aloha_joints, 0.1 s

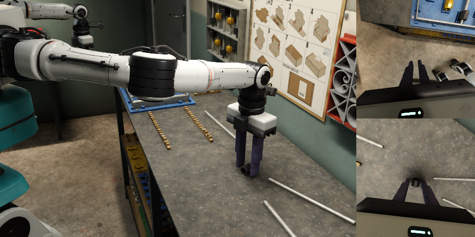R joints 82 85 -95 72 -87 77 9, 373 -638 23, 0 0 -100, -38 -93 1, 42. L joints 95 19 -106 46 -77 83 1, 625 217 81, 0 0 -100, -42 -91 0, 17. Torso joints 333. Base. Camera -388 -918 552, 75 49 -43, 54 -84 -2
[1.650, 0.337, -1.856, 0.805, -1.337, 1.443, 0.012, 0.13, 1.425, 1.491, -1.666, 1.258, -1.512, 1.340, 0.151, 0.33, 0.333, 0.000, 0.000, 0.000]

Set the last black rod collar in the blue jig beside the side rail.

[1.650, 0.337, -1.856, 0.805, -1.337, 1.443, 0.012, 0.13, 1.425, 1.490, -1.665, 1.258, -1.512, 1.340, 0.151, 0.02, 0.333, 0.000, 0.000, 0.000]
